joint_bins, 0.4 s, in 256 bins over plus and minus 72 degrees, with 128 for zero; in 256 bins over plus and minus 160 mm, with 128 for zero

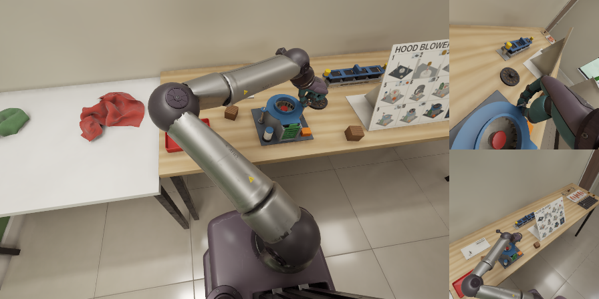R joints -41 64 -89 105 53 44 18, 507 -215 99, 1 -5 -100, 26 -96 6, 3, tips 4 37 122, 22 49 123, 7 61 126, -10 43 56, -22 42 51. Torso joints 656. Base. Camera 10 146 646, 51 -7 -86, -13 -99 0

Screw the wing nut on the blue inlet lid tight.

143 144 120 100 116 176 188 0 124 119 132 129 130 129 128 135 131 128 128 128 128 128 128 128 128 128 128
